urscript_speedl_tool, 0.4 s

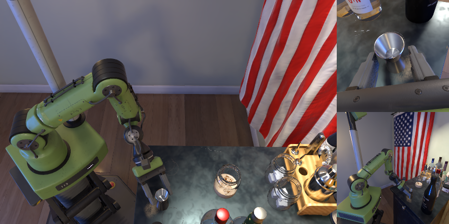R -33 870 335, 40 59 -70, -87 -1 -50, 55. Camera 927, -1 78 62, 100 1 0

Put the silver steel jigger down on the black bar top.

speedl(in_tool([0.072, 0.002, -0.174, 0.00, 0.00, 0.00]), a=5)
rq_move(0)
